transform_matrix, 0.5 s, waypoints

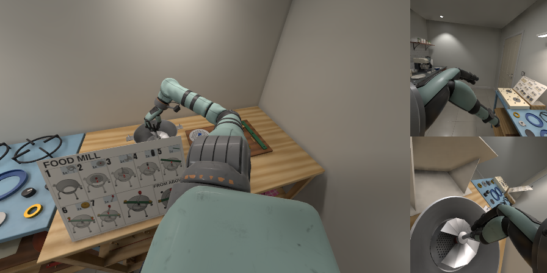R 329 -560 165, 0 2 -100, 79 61 1, 0, tips 12 32 104, 18 43 104, 3 47 105. L 390 249 585, 70 -47 -54, -67 -69 -27, 81, tips 13 10 103, 18 -89 104, 3 -89 105. Base. Head -80 43. Camera 22 -83 625, 10 -72 -69, -98 -17 3
right matrix: -0.610 0.792 0.003 0.329 0.792 0.610 0.015 -0.560 0.010 0.011 -1.000 0.165; gripper: 0.000; thumb: 0.012 0.032 0.104; index: 0.018 0.043 0.104; middle: 0.003 0.047 0.105
left matrix: 0.246 -0.675 0.696 0.390 -0.557 -0.686 -0.468 0.249 0.793 -0.273 -0.545 0.585; gripper: 0.081; thumb: 0.013 0.010 0.103; index: 0.018 -0.089 0.104; middle: 0.003 -0.089 0.105
base: 0.000 0.000 0.000
head: -1.397 0.754

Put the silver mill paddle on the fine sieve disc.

right matrix: -0.610 0.792 0.010 0.329 0.792 0.610 0.017 -0.560 0.007 0.019 -1.000 0.163; thumb: 0.010 0.040 0.101; index: 0.018 0.042 0.104; middle: 0.004 0.039 0.100
